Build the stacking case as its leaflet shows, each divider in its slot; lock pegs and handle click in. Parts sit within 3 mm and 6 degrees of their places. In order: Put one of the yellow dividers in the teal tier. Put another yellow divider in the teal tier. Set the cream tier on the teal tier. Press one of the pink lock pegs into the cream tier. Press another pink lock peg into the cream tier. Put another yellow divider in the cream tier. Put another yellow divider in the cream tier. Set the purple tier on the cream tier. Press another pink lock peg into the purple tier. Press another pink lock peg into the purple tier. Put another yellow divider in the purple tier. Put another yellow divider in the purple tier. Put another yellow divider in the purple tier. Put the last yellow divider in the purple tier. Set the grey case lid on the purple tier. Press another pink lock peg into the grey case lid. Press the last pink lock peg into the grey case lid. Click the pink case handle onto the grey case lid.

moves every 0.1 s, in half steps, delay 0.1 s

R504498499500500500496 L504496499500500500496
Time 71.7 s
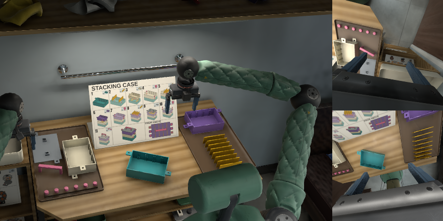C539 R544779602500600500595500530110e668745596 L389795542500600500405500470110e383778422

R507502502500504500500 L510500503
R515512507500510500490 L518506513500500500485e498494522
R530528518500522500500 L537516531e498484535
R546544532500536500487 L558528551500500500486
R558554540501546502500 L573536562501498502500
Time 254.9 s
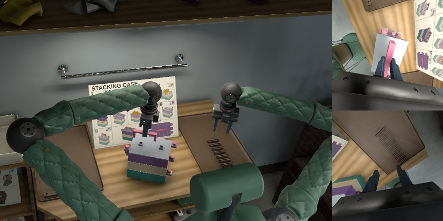C539 R594810610500600500599500486049e715766578 L511800585499600500513500599015e412739506

L517534500e511514528
L504520499
L499508496
hold
hold
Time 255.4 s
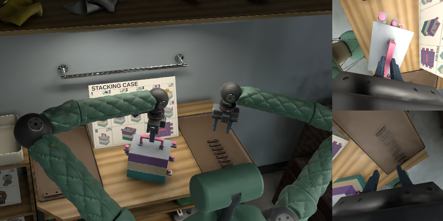C539 R593810610500600500599500486049e715766578 L517808585500600500514500599015e415741511

hold
L499498498
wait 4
L497498497
L494498496
hold
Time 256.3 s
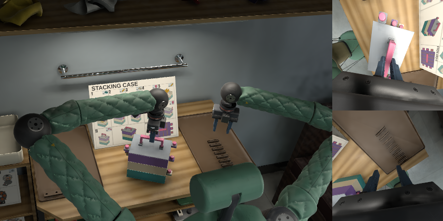C539 R594810610500600500599500486049e715766578 L517808585500600500514500599015e415741511

hold
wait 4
L499498498
L501500497500502500500
L501502497
L499504498
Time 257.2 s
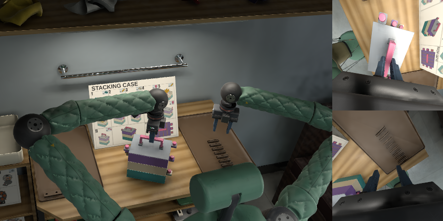C539 R594810610500600500599500486049e715766578 L517808585500600500514500599015e415741511

L499504496
L499504496
hold
hold
hold
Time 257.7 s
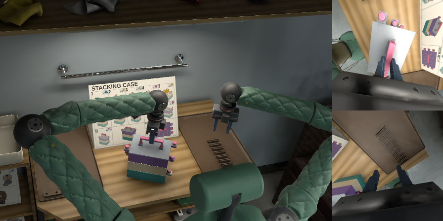C539 R594810610500600500599500486049e715766578 L517810585500600500515500599015e415742512

L499506498
L499516498
L499518498
L499520498
L499522498
L499524498
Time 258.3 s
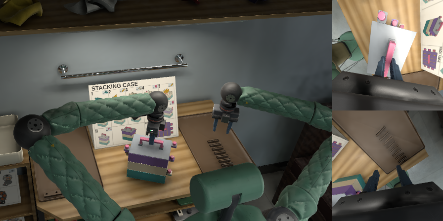C539 R594810610500600500599500486049e715766578 L517811585500600500515500599015e414743513

hold
L499522498
L499510496
L499500496e503498503
L499496498e506496504
Le503502507
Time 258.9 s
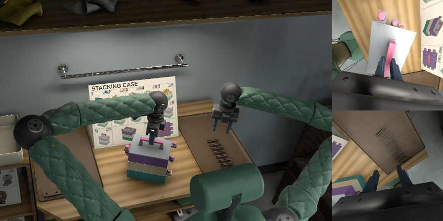C539 R594810610500600500599500486049e715766579 L517811585500600500515500599015e415742512

hold
hold
L499498496500500500508
L499500496500500500519
hold
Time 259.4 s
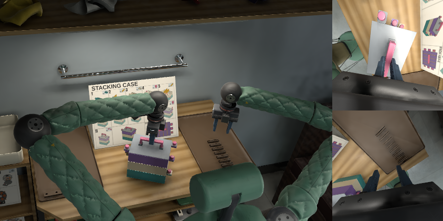C539 R594810610500600500599500486049e715766578 L517811585500600500514500599015e415742512

hold
hold
hold
hold
L499482498
L499462498
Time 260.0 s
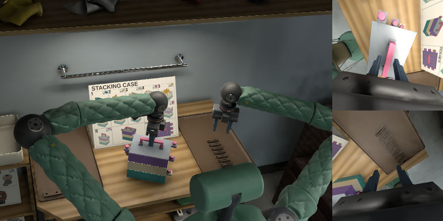C539 R594810610500600500599500486049e715766578 L517811585500600500514500599034e415742512

L499434496e508480493
L493410492500500500506e506472483
L462416474e482486458
L428440452500500500512e456508433
L412468443e446524424
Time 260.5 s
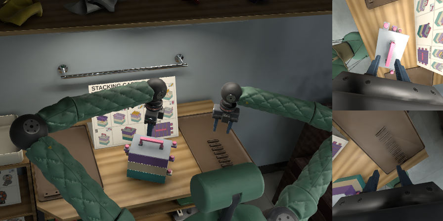C539 R594810610500600500599500486049e715766578 L511793582500600500514500599046e413737505

L415488445500500500503e448530430
L429498454e457530444
L449498466e470526460
L466498477e482520475
L480498486
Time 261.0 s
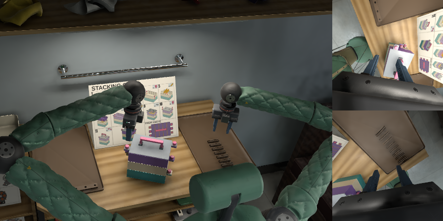C539 R594810610500600500599500486049e715766578 L492790570500600500514500599049e400743486

L490498491
hold
hold
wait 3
L502498499
hold
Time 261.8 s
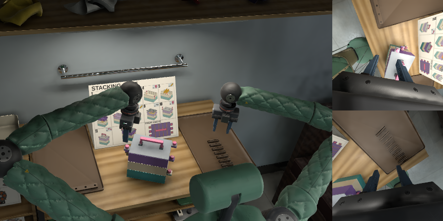C539 R593810610500600500599500486049e715766578 L490790569500600500514500599049e399744483

hold
hold
hold
hold
hold
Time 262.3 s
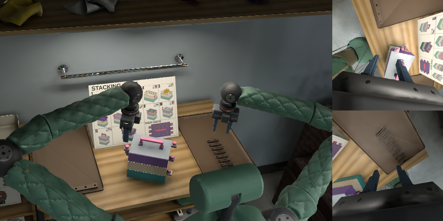C539 R593810610500600500599500486049e715766578 L491790569500600500514500599049e399744483

hold
hold
hold
hold
hold
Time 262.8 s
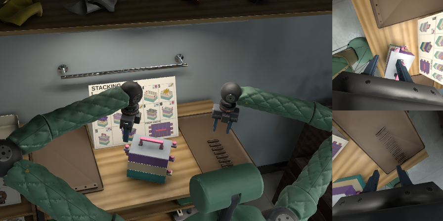C539 R593810610500600500599500486049e715766578 L491790569500600500514500599049e399744483

done
